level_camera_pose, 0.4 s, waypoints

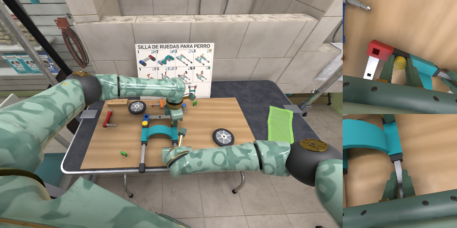R 18 569 270, -3 82 56, 100 0 4, 11. L 14 549 407, 1 100 0, 21 0 -98, 24. Base. Head 22 50. Camera 599, 0 77 64, 100 0 0
R505642318497582556600500504011 L503637352501600500521500402024 B500500500 E500500

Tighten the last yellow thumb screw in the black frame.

R505642318498582556600500503000 L503637352501600500521500402039 E499500
